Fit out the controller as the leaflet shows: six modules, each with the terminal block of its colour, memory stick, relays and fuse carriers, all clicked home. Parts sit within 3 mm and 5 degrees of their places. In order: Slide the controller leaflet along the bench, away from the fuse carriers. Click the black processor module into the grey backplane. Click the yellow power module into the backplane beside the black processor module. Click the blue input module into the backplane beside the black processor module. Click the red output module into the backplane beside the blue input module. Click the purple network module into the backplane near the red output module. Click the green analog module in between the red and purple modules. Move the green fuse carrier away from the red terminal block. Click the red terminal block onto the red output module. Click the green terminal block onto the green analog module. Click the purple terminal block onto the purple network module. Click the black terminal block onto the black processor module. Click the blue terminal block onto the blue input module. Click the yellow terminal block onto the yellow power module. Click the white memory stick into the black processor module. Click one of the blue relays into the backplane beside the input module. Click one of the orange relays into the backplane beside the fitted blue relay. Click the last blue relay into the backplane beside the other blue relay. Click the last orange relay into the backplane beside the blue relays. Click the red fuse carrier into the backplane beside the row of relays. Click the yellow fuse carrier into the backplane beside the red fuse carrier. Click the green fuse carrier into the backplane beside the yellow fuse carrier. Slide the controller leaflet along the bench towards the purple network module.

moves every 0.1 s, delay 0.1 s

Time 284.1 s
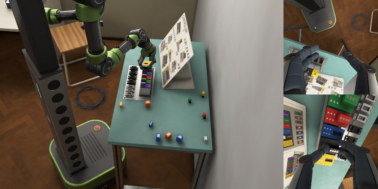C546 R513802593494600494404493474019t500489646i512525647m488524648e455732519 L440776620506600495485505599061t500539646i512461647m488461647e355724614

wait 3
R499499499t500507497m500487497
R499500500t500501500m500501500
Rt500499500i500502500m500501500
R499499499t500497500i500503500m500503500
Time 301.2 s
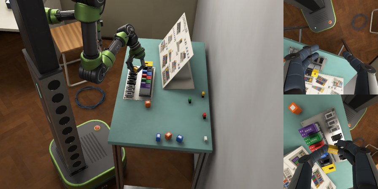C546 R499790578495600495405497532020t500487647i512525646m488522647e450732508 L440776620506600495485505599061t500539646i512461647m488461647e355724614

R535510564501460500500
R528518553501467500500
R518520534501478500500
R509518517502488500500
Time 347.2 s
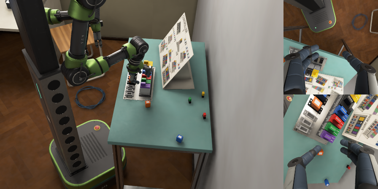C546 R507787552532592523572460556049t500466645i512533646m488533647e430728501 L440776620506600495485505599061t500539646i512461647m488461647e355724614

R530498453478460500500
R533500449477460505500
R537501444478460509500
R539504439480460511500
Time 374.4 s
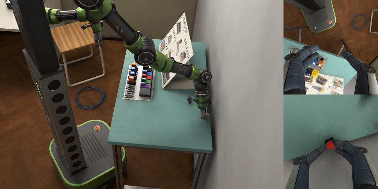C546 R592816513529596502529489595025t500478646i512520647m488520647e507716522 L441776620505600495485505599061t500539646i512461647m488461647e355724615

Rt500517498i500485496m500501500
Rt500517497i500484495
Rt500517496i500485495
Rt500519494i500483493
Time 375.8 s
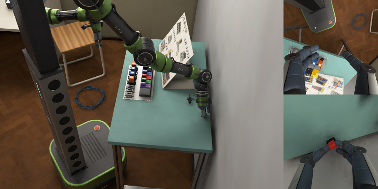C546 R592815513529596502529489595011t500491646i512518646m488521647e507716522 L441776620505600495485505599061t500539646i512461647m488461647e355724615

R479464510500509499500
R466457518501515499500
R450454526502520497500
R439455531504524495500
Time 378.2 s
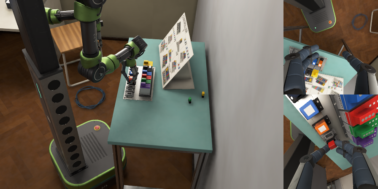C546 R487805569503596472586483452011t500491646i512518646m488521647e448732509 L441776620505600495485505599061t500539646i512461647m488461647e355724614

R499505500500500501500
hold
hold
hold
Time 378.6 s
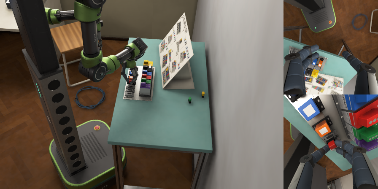C546 R487807569502596472586484452011t500491646i512518646m488521647e449732511 L440776620506600495485505599061t500539646i512461647m488461647e355724614

hold
hold
R500500499
hold
R500500498
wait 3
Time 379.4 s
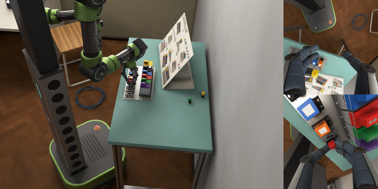C546 R487808569502596472586484452011t500491646i512518646m488521647e449732511 L440776620506600495485505599061t500539646i512461647m488461647e355724614

R500503500500501501500
R500505500500501502500
R501507500
R501507499
R500508499
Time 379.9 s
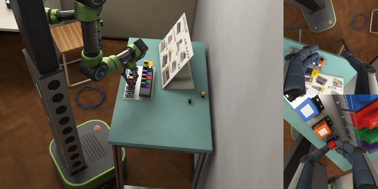C546 R487809569500596472586486451011t500491646i512518646m488521647e449732511 L440776620506600495485505599061t500539646i512461647m488461647e355724614

R500509499
R499510500
R499512499
R499514499
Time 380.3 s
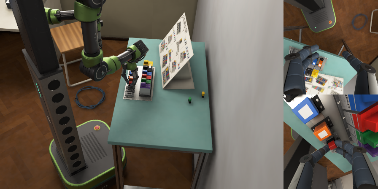C546 R487811569500596472586486451011t500491646i512518646m488521647e450732512 L440776620506600495485505599061t500539646i512461647m488461647e355724614

R500514498
R500511499
R501510498
R501506498
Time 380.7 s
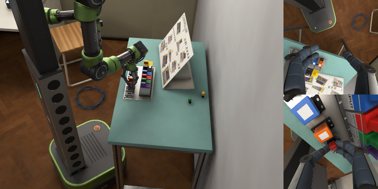C546 R487813569500596472586485451011t500492645i512519646m488521647e450732512 L440776620506600496485505599061t500539646i512461647m488461647e355723614

R501502498
R501498498
R501496498
hold
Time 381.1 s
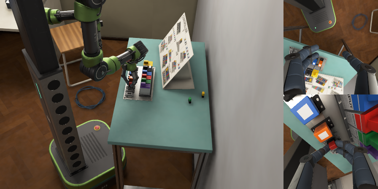C546 R487812569500596472586486451011t500492645i512519646m488521647e450732512 L440776620506600495485505599061t500539646i512461647m488461647e355724614

Rt500514494
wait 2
R500500499t500507497i500489496
R500501500t500500499i500499500
Rt500499500i500501500m500502500
R499499499t500498500i500503500m500503500
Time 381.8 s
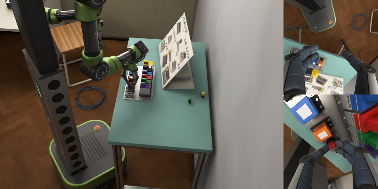C546 R487812569500596472586486451013t500490646i512519647m488521647e450732512 L440776620506600495485505599061t500539646i512461647m488461647e355724614

R499494499t500497500i500504500m500505500
R500487498500501500500t500488500i500508500m500508500
R504475496500502498500t500481499i500512500m500511500
R510464492500505495500t500485500i500508500m500506500
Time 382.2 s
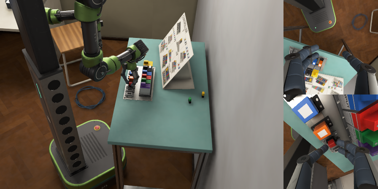C546 R487810569500596472586486451027t500482646i512525647m488528647e449732512 L441776620505600495485505599061t500539646i512461647m488461647e355724614

R525455486502513491500i500502500m500501500
R541452481504522489500t500498500i500498500m500496500
R559462480508530491500i500497500
R571477480511534493500
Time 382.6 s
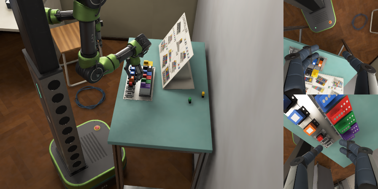C546 R496796565504597474575480438042t500471646i512529647m488530647e446732509 L440776620506600495485505599061t500539646i512461647m488461647e355724614

R579493480513535495500
R582503479514534496500
R582509477514532496500
R581512474514531495500
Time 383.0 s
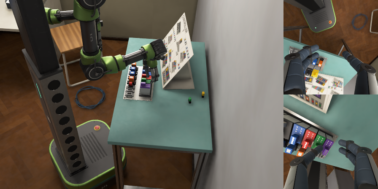C546 R518792559502599486549487414040t500471646i512528647m488528647e448732514 L440776620506600495485505599061t500539646i512461647m488461647e355724614

R579513473513529495500
R577513474512528494500
R571513480510526494500
R566513486508524493500
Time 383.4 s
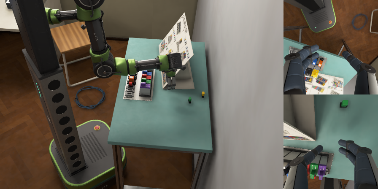C546 R547797550505600501513501401040t500471646i512528647m488528647e460732518 L441776620506600495485505599061t500539646i512461647m488461647e355724614

R563514495505522493500
R564515502503523493500
R568516511502525492500
R570517516500526491500
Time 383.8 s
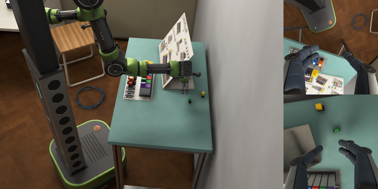C546 R568802548512599505488507401040t500471646i512528647m488528647e473730519 L441776620505600495485505599061t500539646i512461647m488461647e355724614

R564515517499525491500
R553512514499521491500
R536507510499515493500
R521504506500510495500
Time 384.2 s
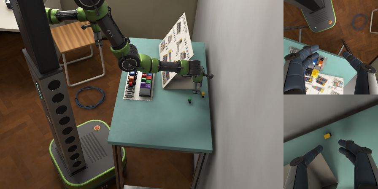C546 R589807553521598500462508408040t500471646i512528647m488528647e488726523 L441776620505600495485505599061t500539646i512461647m488461647e355724614

R510501504
R504500502500503498500
hold
hold
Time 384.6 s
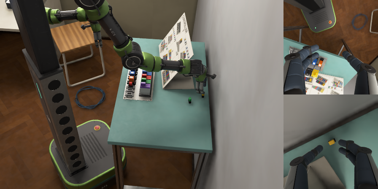C546 R593807554524597498457509410040t500471646i512528647m488528647e492724524 L441776620505600495485505599061t500539646i512461647m488461647e355723615

R500500500
hold
hold
hold
hold
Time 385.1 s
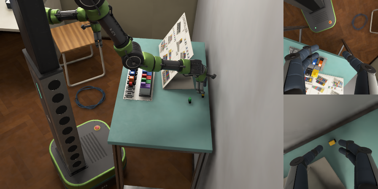C546 R593808554525597498456509410040t500471646i512528647m488528647e493724524 L441776620505600495485505599061t500539646i512461647m488461647e355724614

hold
hold
R498498500
hold
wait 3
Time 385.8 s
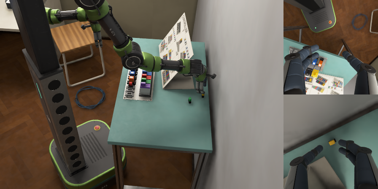C546 R593807554525597498456509410040t500471646i512528647m488528647e492724524 L441776620505600495485505599061t500539646i512461647m488461647e355724614

R498506500t500505500i500495500m500494500
R498513500
R498520499t500505500i500495500m500494500
R499522499t500504499m500497499
R498520499t500511497i500492498m500492498
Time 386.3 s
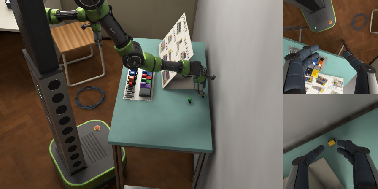C546 R593811554525597498457509410031t500475646i512523647m488523647e494723525 L441776620505600495485505599061t500539646i512461647m488461647e355724614

R498515500t500503499i500498499m500497499
R499508500t500499501i500500501m500501501
Ri500502501m500503501
Rt500497501
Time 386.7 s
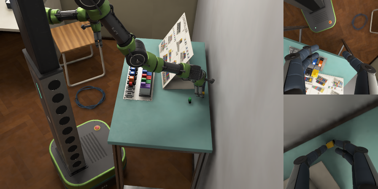C546 R593817554525597498456509410022t500481644i512520646m488519646e497721525 L441776620505600495485505599061t500539646i512461647m488461647e355724614

hold
hold
Rt500516498i500485497
Ri500484496
Rt500517497i500485495
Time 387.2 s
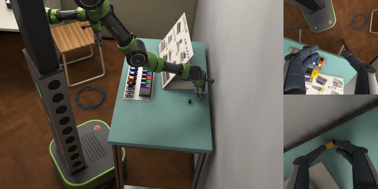C546 R593817554525597498456509410021t500481645i512518646m488521647e498721525 L441776620505600495485505599061t500539646i512461647m488461647e355724615

Rt500518494i500483492
Rt500518493i500482492
hold
Rt500515494i500479491
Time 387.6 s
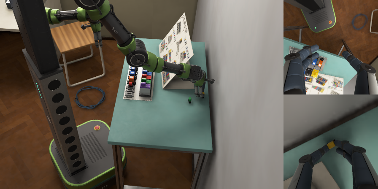C546 R593817554525597498456509410012t500490645i512517646m488521647e498721525 L441776620505600495485505599061t500539646i512461647m488461647e355724615

hold
hold
R499498500
R498496500
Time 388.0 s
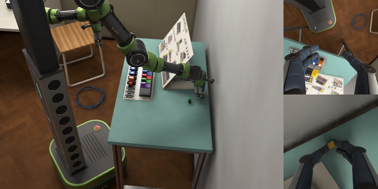C546 R593817554525597498456509410012t500490646i512517646m488521647e498721525 L441776620505600495485505599061t500539646i512461647m488461647e355724614

R495492501502499502500
R490488502504497504500
R477481501507493508500
R463475500510489511500
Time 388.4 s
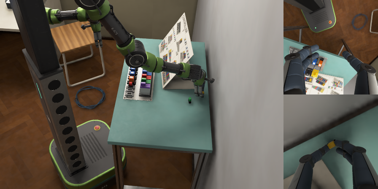C546 R592815554523597500457510410012t500490646i512517646m488521647e496722525 L441776620505600495485505599061t500539646i512461647m488461647e355724614

R447469494511485512500
R436466489510481512500
R431469487506478509500
R431474488502476505500
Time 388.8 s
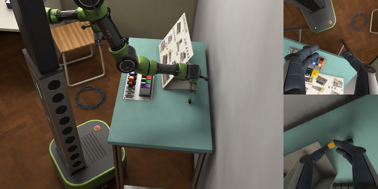C546 R577806554511599513469516406012t500490646i512517646m488521647e484727521 L441776620505600495485505599061t500539646i512461647m488461647e355724615

R433480494498474500500
R434482500496472496500
R430482508495467492500
R424480513494462489500
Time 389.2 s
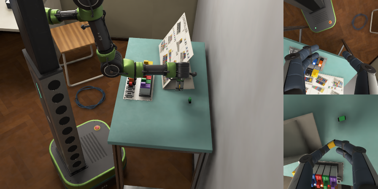C546 R555799551505599515496515401012t500490646i512517646m488521647e467731518 L441776620505600495485505599061t500539646i512461647m488461647e355724614

R419479517494458488500
R417477517495456487500
R417478516496456488500
R418481513498456489500
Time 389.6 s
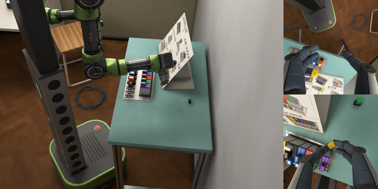C546 R530792556512599512540506409012t500490646i512517646m488521647e447732516 L441776620505600495485505599061t500539646i512461647m488461647e355724614

R422489509500459493500
R428499505501463496500
R438513502503470500500
R449526501505477503500
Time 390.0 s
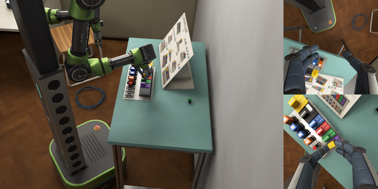C546 R505787560516597516577498436012t500490646i512517646m488521647e430729507 L440776620506600495485505599061t500539646i512461647m488461647e355724614

R460540499506487506500
R469548498506494508500
R479544498505499508500
R488533498504501506500
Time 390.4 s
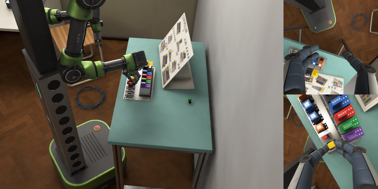C546 R490798561508597524588505453012t500490646i512517646m488521647e425727504 L440776620506600495485505599061t500539646i512461647m488461647e355724614

R494520499
R497511499
R498504499500501501500
hold
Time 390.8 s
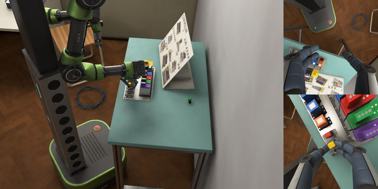C546 R487807560503596528587511453012t500490646i512517646m488521647e425727505 L440776620506600495485505599061t500539646i512461647m488461647e355724614

R500500499
R500500500
hold
R500500500
hold
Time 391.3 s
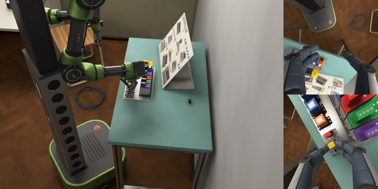C546 R486808560503596527587511452012t500490646i512517646m488521647e425727505 L440776620506600495485505599061t500539646i512461647m488461647e355724614

hold
R501500499
hold
hold
R500500500
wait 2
R500503500499501502500
R500505500498502505500
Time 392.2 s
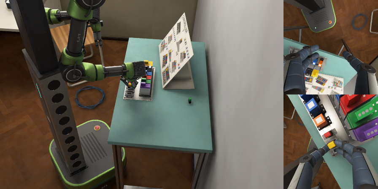C546 R487808560503596527587511452012t500490646i512517646m488521647e426727505 L440776620506600495485505599061t500539646i512461647m488461647e355724614

R500508500
R500508499
R500509499
R500509499
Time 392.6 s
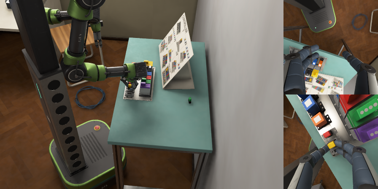C546 R487810560499597526586514450012t500490646i512517646m488521647e428728506 L440776620506600495485505599061t500539646i512461647m488461647e355724614

R500510500
R499512500
R499514500
R499515500
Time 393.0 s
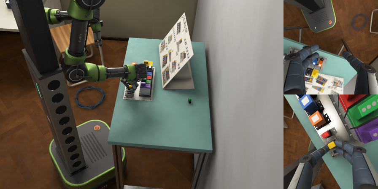C546 R487812560499597526585514450011t500491645i512517646m488521647e429728507 L440776620506600495485505599061t500539646i512461647m488461647e355723614

R499513500
R499511500
R499506500i500482494
R499502500499500502500
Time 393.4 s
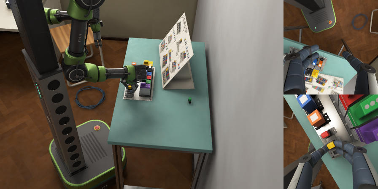C546 R487813560500596527586514450012t500490646i512516644m488521647e429728507 L440776620506600496485505599061t500539646i512461647m488461647e355723614

R499499500
R500497500
R500497500
hold
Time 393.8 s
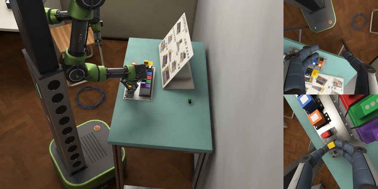C546 R487813560499597526585515450012t500490646i512517645m488521647e429728507 L440776620506600495485505599061t500539646i512461647m488461647e355724614

hold
Ri500481493
hold
hold
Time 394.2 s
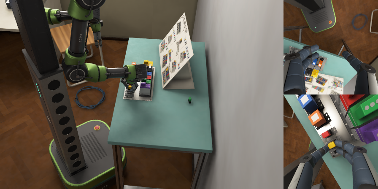C546 R487812560498597526585515450012t500491646i512518646m488521647e429728507 L440776620506600495485505599061t500539646i512461647m488461647e355724614

R497501500500500495500i500481494
R495504500500500491500
R494507500
R495509500500500495500
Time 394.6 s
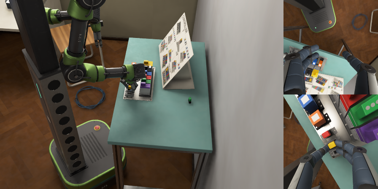C546 R486813560504597526586510450011t500491646i512518646m488521647e427728505 L441776620505600495485505599061t500539646i512461647m488461647e355724614

hold
hold
R497505500i500484496
R498502500
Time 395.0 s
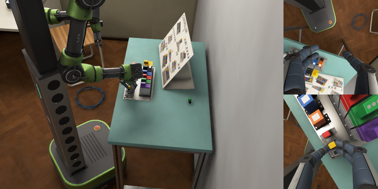C546 R486813560508596526586506450011t500492645i512518646m488521647e425727504 L440776620506600496485505599061t500539646i512461647m488461647e355723614

R499499500
R500498499
R500498499
hold
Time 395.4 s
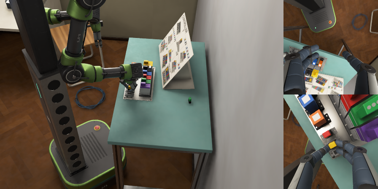C546 R486813560507596525586507450011t500492645i512519647m488521647e425727504 L440776620506600495485505599061t500539646i512461647m488461647e355724614

hold
R499500500t500510496i500487497
Rt500503499i500496499
Rt500499500i500501500m500501500
R499499500t500498500i500502500m500503500
R500495500t500497500i500503500m500504500
R500490499t500496500i500504500m500505500
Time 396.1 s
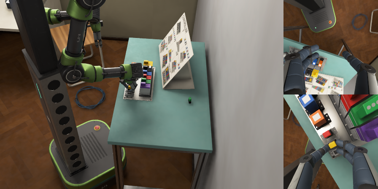C546 R486812560507596525586507450015t500490646i512522648m488522647e425727504 L440776620506600495485505599061t500539646i512461647m488461647e355724614

R502484495497500501500t500483500i500511499m500511500
R505479490494499501500t500483500i500509499
R516474479486501502500i500503499m500504500
R529472470479505502500i500498500m500498500
